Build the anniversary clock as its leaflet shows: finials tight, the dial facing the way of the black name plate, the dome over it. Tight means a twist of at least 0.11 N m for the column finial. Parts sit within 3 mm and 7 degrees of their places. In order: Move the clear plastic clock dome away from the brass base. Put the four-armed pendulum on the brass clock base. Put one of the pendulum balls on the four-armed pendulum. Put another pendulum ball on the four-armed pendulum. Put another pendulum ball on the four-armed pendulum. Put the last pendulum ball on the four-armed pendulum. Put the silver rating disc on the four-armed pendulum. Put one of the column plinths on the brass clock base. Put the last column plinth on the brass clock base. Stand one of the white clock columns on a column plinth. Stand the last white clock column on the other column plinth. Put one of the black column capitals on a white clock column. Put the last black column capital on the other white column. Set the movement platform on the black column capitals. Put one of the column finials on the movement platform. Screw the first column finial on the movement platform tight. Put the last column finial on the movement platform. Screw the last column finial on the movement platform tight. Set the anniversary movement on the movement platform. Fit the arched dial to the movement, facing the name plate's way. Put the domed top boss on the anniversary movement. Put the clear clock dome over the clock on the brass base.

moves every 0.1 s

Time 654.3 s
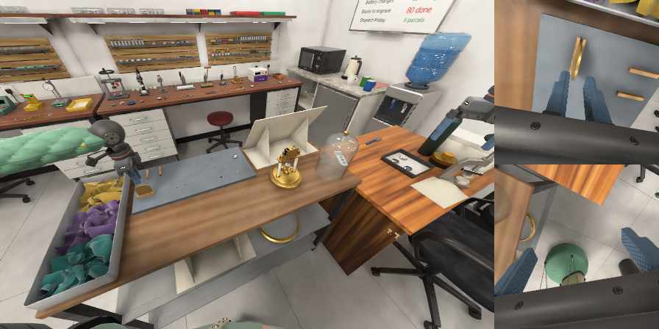C541 R664572355500600501588500453110e693549236 L388623365500600500460500592020e306553269 E504541

L498506499
hold
hold
L500498499
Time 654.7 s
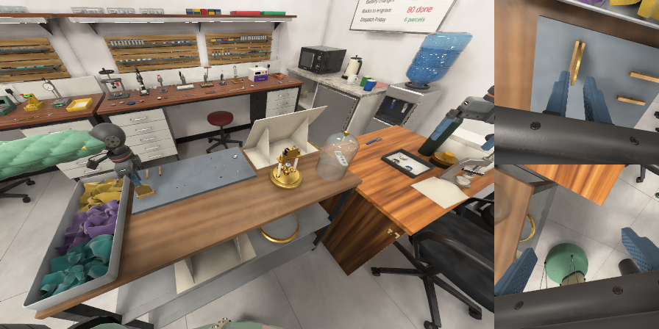C541 R663572355500600501588500453110e693549236 L387625365500600500460500592020e306553269 E504541

hold
hold
L500499500
hold
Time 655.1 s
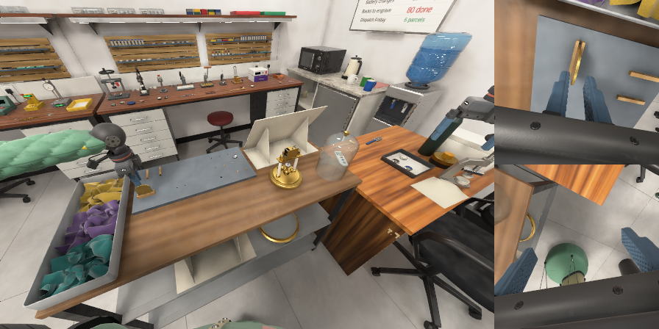C541 R663572355500600501588500453110e693549236 L387625365500600500460500592020e306553269 E504541

hold
L500499499
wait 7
L499499498
hold
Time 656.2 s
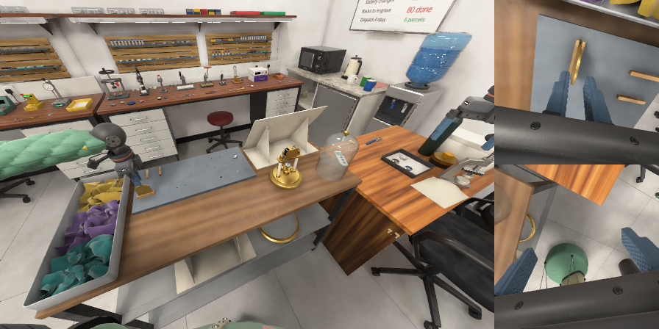C541 R663572355500600501588500453110e693549236 L387625365500600500460500592020e306553269 E504541

hold
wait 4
L499509499500501500500
L499519498500502500500
L499520498
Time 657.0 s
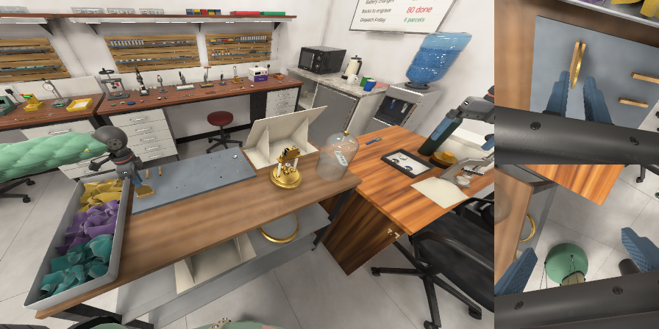C541 R663572355500600501588500453110e693549236 L387629365500600500461500592020e306554270 E504541

L499515499
L499507499
hold
hold
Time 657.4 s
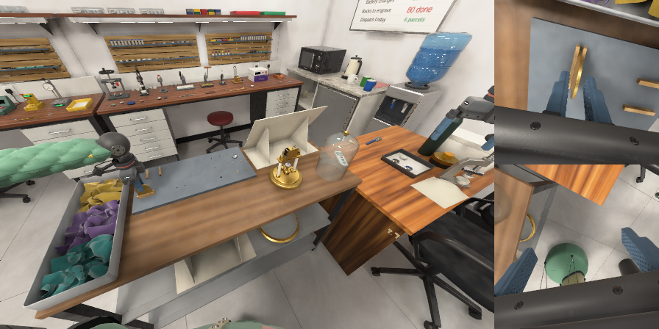C541 R663572355500600501588500453110e693549236 L387633364500600500461500592020e306555270 E504541

L500499500500500500480
hold
hold
hold
L499498499
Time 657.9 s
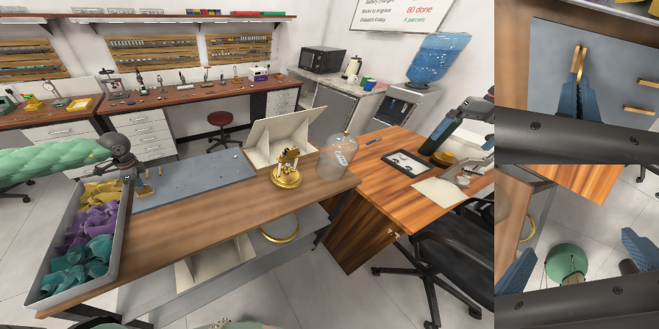C541 R663572355500600501588500453110e693549236 L387633365500600500461500592003e306555270 E504541

L499493499
L500487499
L500477499
L499470499
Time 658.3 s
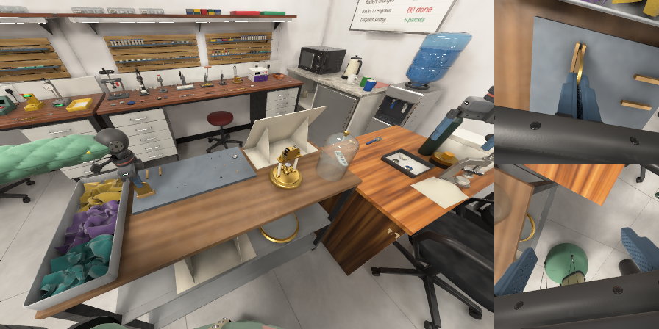C541 R663572355500600501588500453110e693549236 L387628365500600500461500592003e306554270 E504541

L499469499
L500474499
L500485499
hold
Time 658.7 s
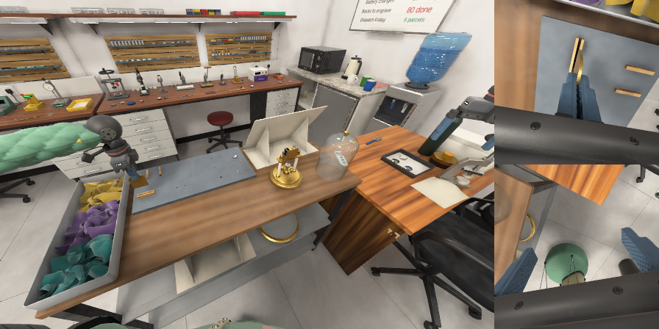C541 R663572355500600501588500453110e693549236 L387618365500600500461500592003e306553269 E504541

L499499499
hold
L501498499
L509493501
L520487504e506493522
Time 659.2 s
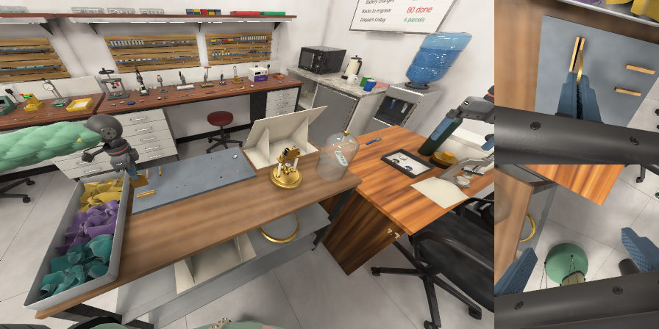C541 R663572355500600501588500453110e693549236 L389617365500600500461500592003e306553270 E504541

L536485507e511490536
L548485510e516491549
L555487512e520492555
L556488513e523489556
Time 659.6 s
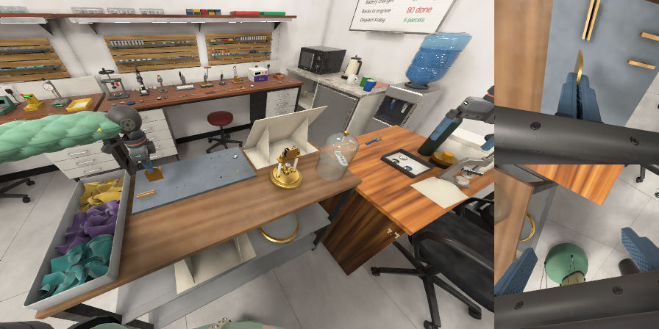C541 R664572355500600501588500453110e693549236 L404612368499600500461500592003e312549287 E504541

L554490512
L555489511500499499500
L555489511
L555489512e534491553
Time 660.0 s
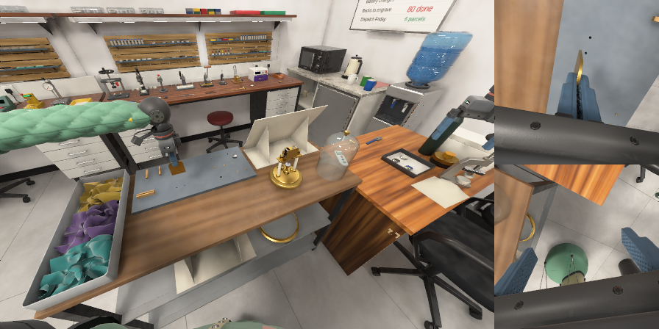C541 R663572355500600501588500453110e693549235 L430607374500600499461500592003e323545307 E504541

L555489512e539489553
L554490512e539489549
L555490512
L553489511
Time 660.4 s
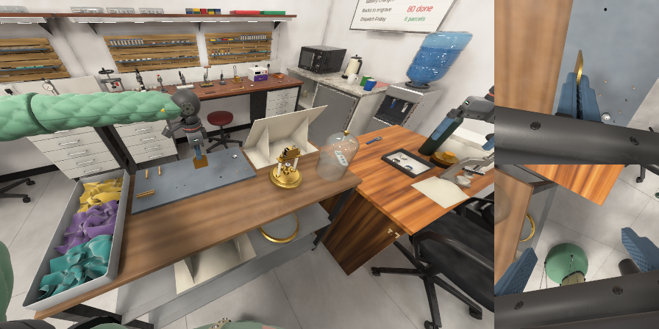C541 R663572355500600501588500453110e693549235 L453604379500600499461500592003e338540327 E504541

L553489511
L554489512e549492542
L553490512e548493538
L553490512e551493536
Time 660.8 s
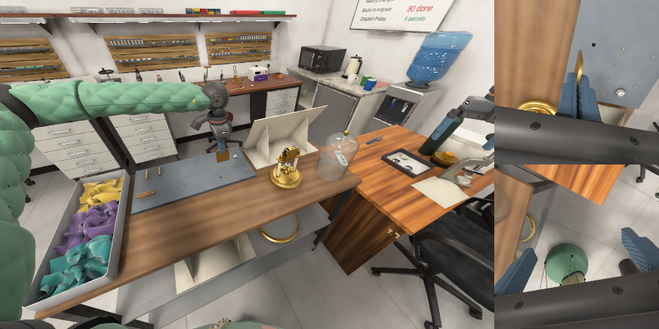C541 R663572354500600501588500453110e692549235 L473600384500600499461500592003e357537343 E504541

L554490511
L554488512
L553489511
L554489511501499499500
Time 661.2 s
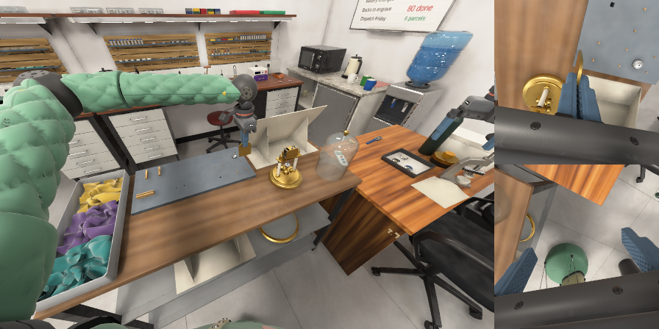C541 R663572354500600501588500453110e692549235 L499596389500600499461501592003e377534355 E504541

L554490511e558496524
L554489512e558493521
L554488512
L554489512
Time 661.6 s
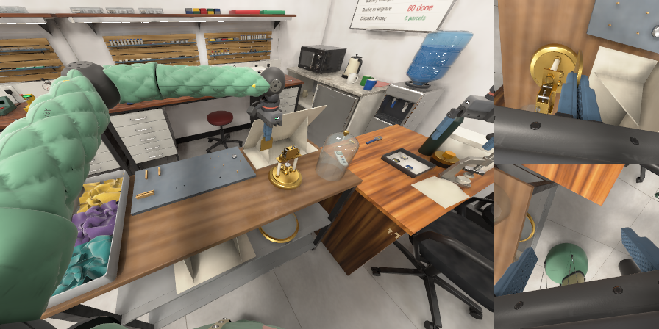C541 R662572354500600501588500453110e692549235 L522592394500600500460500592003e399531363 E504541

L553492511
L548496510
L533503507
L516509503
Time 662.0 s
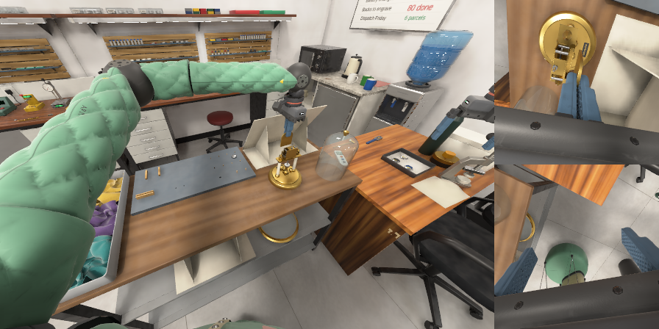C542 R662572354500600501588500453110e691549235 L541591398500600500460500592003e418531367 E504541

L502507501
hold
L498498499
hold
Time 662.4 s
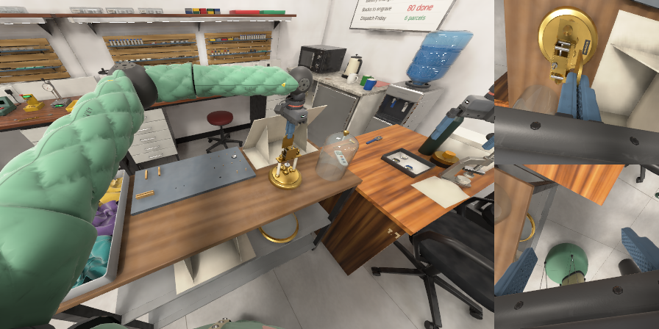C542 R662572354500600501588500453110e692549235 L543594399500600500460500592003e419533367 E504541

hold
hold
hold
hold
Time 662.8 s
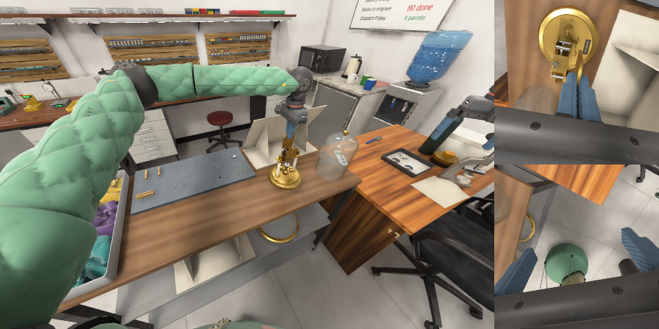C542 R662572354500600501588500453110e691549235 L543594399500600500460500592003e419533367 E504541

hold
hold
hold
L498497499
hold
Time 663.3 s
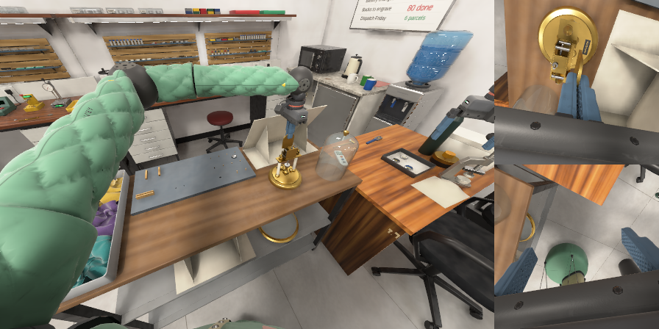C542 R662572354500600501588500453110e692549235 L543594399500600500460500592003e419533367 E504541

hold
L499499498
hold
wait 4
L501499494
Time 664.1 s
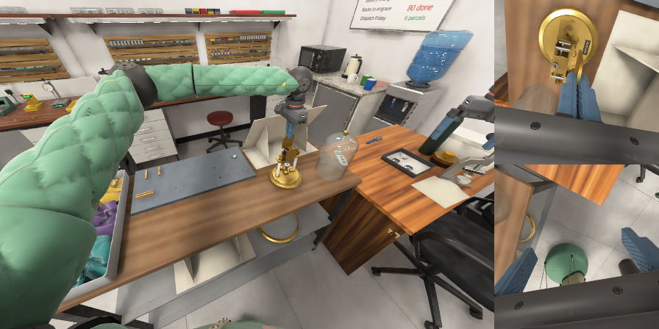C542 R662572354500600501588500453110e692549235 L543594399500600500460500592003e419533367 E504541

L503500490
L503501491
L501501494
L499501497
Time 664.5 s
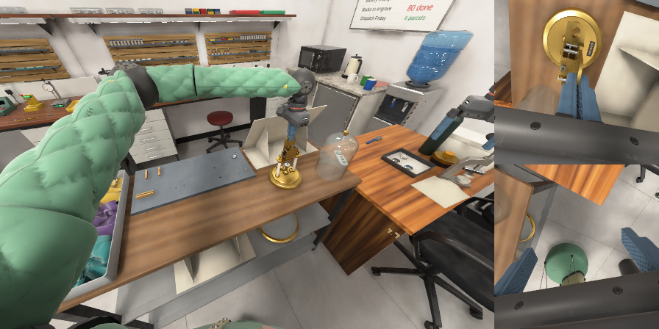C541 R662572354500600501588500453110e691549235 L544595396500600500460500592003e420533367 E504541

L499501498
L499500499
L499500499
L499501499
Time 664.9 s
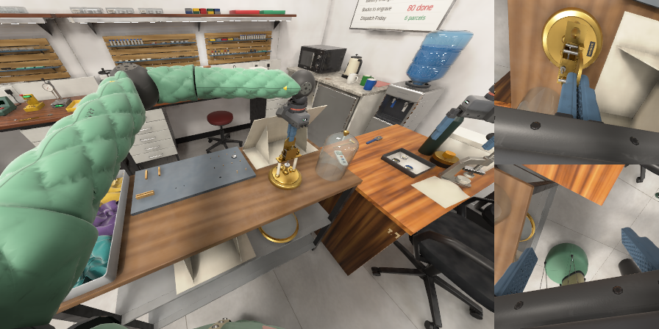C542 R662572354500600501588500453110e692549235 L544596396500600500460500592003e420533367 E504541

L499503498
hold
hold
L499498499
hold
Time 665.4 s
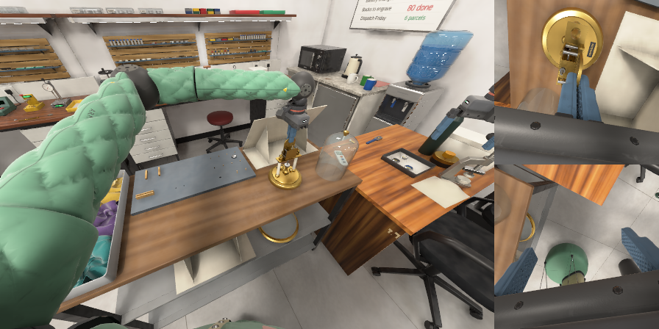C542 R662572354500600501588500453110e692549234 L544597396500600500460500592003e420534368 E504541

hold
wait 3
L499506499
L498514499
L498514499
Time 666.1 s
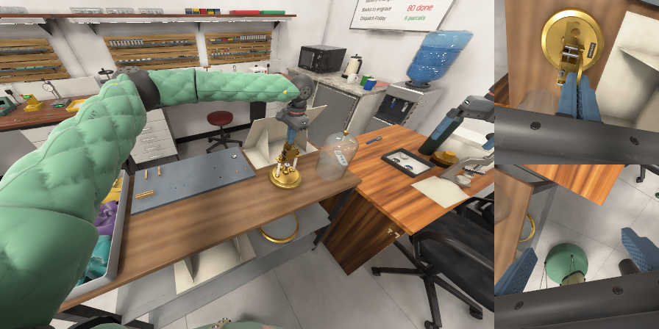C541 R662572354500600501588500453110e692549235 L544600396500600500460500592003e420536368 E504541

L499508499
L499503499
hold
hold
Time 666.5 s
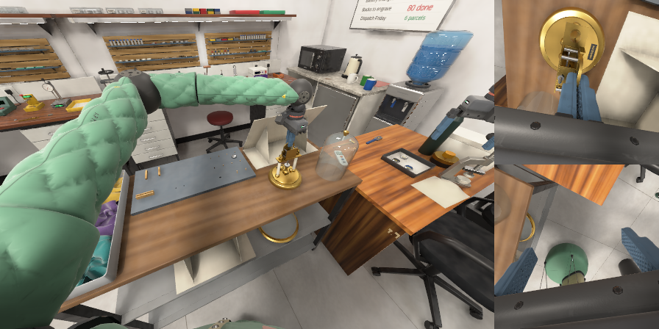C541 R662572354500600501588500453110e692549235 L544602396500600500460500592003e420537368 E504541

hold
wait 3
L499499499500500500515
L499499499500500500506
hold
